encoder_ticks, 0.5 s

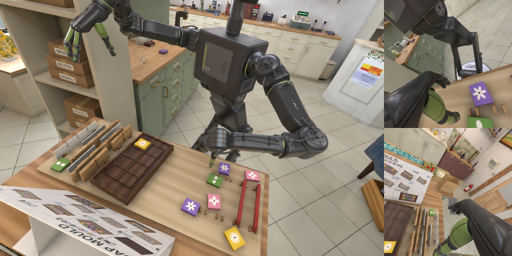R joints 101 22 -61 78 -118 102 -133, 578 -105 420, 0 0 -100, 100 0 0, 96, tips 15 -12 123, 21 106 124, 4 106 125, -13 107 122, -28 104 102. L joints 45 60 -56 110 105 -91 -89, 319 236 71, 0 0 -100, 68 74 0, 70, tips 15 -4 125, 24 -89 125, 6 -89 126, -10 -40 66, -21 -39 59. Torso joints 457. Base. Camera 763 527 647, -56 -53 -64, -74 67 10
3196,2298,1352,2937,707,3203,536,96,15,-12,123,21,106,124,4,106,125,-13,107,122,-28,104,102,2559,2731,1416,3295,3244,1015,1034,70,15,-4,125,24,-89,125,6,-89,126,-10,-40,66,-21,-39,59,457,0,0,2048

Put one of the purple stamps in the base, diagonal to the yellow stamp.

3196,2297,1352,2936,707,3203,535,96,15,-12,123,21,106,124,4,106,125,-13,107,122,-28,104,102,2508,2824,1409,3320,3239,962,817,70,15,-4,125,24,-89,125,6,-89,126,-10,-40,66,-21,-39,59,457,0,0,2048
